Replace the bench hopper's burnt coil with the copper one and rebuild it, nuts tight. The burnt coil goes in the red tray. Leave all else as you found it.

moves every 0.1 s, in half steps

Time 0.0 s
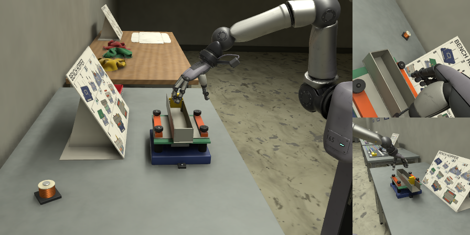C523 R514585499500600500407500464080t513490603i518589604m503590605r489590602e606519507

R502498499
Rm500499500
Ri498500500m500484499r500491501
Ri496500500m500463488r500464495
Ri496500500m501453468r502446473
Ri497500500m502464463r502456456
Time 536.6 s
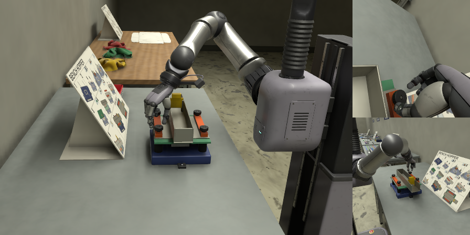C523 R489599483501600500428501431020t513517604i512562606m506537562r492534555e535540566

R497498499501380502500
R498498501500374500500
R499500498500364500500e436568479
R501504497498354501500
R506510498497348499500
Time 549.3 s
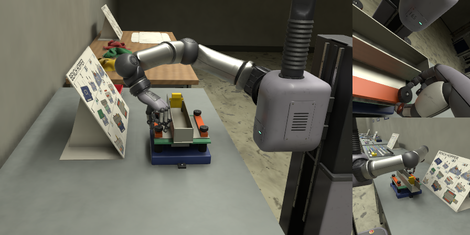C523 R489603483501600499590499457018t512517604i513561605m505536562r492534555e511559549

R501500497503500501500
Re497506499
hold
R502498499
hold
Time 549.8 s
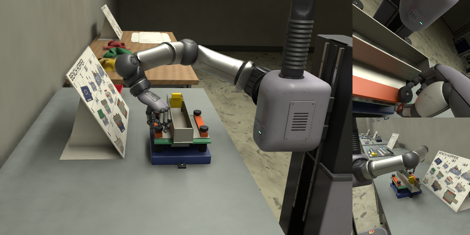C523 R489603483500600500590500457018t512517604i513561605m505536562r492534555e511560549

Rt500502500i500498500
R501498497500502500500t500505500i500495500
R501500497500504500500
R502500499500512500500t500504500i500495500
R504500499500520500500t500503499i500495499
R504498499501556502500t503524492i504476491m500500498r500500499
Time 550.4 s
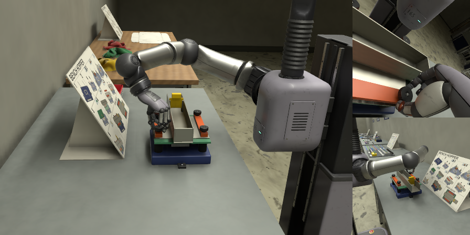C523 R489603483500600500588500452012t512521604i513557606m505536562r492534555e511560550

R502498499501598502500t506540479i508462477m500500497r500500497
R503498501501632502500t508542476i507461474
R503498501500648500500t509541477i504462475m500500497e575482593
R501498497498650501500t510538479i506464478m500500497r500500498
R501498497497644499500t510534483i506467482r500500498
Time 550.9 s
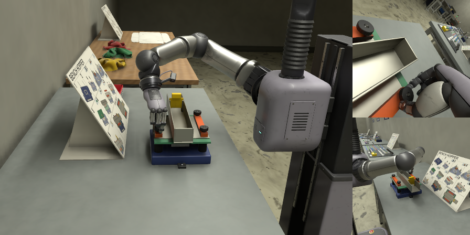C523 R489603483500600502520502402008t509524603i514555605m506536558r492534552e523556566

R503496497496634501500t509527489i504473488m500500497r500500498
R503496497496624501500t508522492i503479492r500500498
R503498497496616501500t505516495i502485495m500500497r500500498
R503498495498614501500t504511497i502489497r500501498
R503498495498614501500t503508498i501492498m500501498e529404434
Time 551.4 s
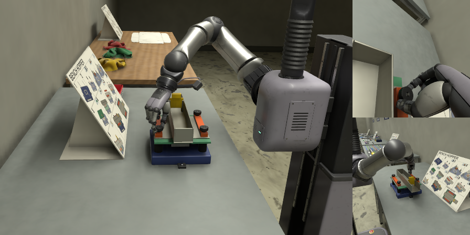C523 R489603483501600500435501424010t513523604i512555605m506536554r492534549e535540566

R503498495501616502500i501491498r500501499
R503498495501628502500t504514496i502487496r500501499e507416394
R501498496501642502500t504519494i503481493
R501498496501652504500t504522493i504477492
R501496496501656504500t504523491i504476490r499501499e487454346
